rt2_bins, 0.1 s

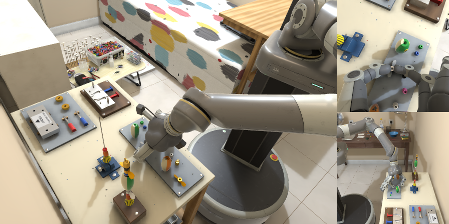R 531 -269 16, 2 -50 -87, -99 -10 3, 6, tips 0 -17 158, 30 124 157, 0 12 160, -30 124 157. Base. Camera 888 0 623, -62 -34 -71, -56 82 9

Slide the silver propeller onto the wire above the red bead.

0 128 128 130 128 128 128 255 128 128 128 128 128 128 128 127 127 128 127 129 128 128 128
